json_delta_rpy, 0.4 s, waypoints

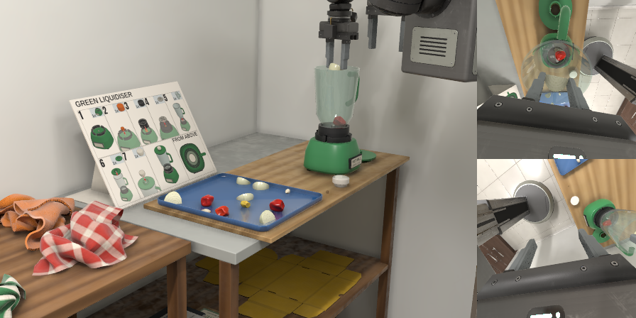R 320 38 405, 0 0 -100, 98 17 0, 82. L 567 -7 329, -1 1 -100, -98 -17 1, 43. Camera -840 1143 534, 83 -49 -26, -50 -86 1

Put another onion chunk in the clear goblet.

{"right": {"position": {"x": 0.7, "y": 1.9, "z": -0.2}, "rotation": {"roll": 0.0, "pitch": 0.0, "yaw": -0.1}}, "left": {"position": {"x": 2.8, "y": -5.0, "z": -76.4}, "rotation": {"roll": -0.3, "pitch": -0.5, "yaw": 0.0}, "grip": 0.53}}
